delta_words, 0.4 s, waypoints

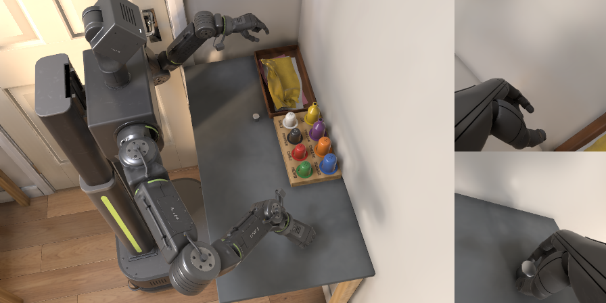R 146 1297 497, 11 98 19, 90 -2 -43, 11, tips 13 23 104, 13 57 105, 5 36 62, -8 34 55, -18 33 50. L 46 1115 1137, 61 79 11, -78 62 -14, 17, tips 12 -19 105, 13 -61 106, 5 -36 62, -8 -34 55, -18 -33 50. Base. Camera 1311, -5 85 52, 100 6 0

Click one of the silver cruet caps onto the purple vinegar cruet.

R close 11t500509498i501491498m500500499r500500498l501500499 L right 0 tipaway 0 open 1t500500500i500499501m500500499r500500499l500500499 B500500500
